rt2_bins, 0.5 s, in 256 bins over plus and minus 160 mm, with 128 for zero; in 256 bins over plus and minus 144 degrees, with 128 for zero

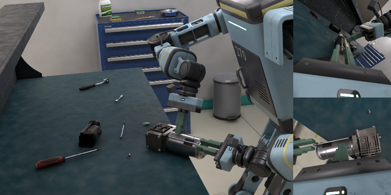R 373 83 86, 32 30 -90, 71 -70 2, 0. L 318 179 68, 70 -71 1, -65 -64 42, 17. Base. Camera 655 1385 697, -13 -93 -34, -99 15 -5

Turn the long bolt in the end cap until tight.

0 128 128 128 128 128 128 255 130 129 126 99 152 120 224 128 128 128
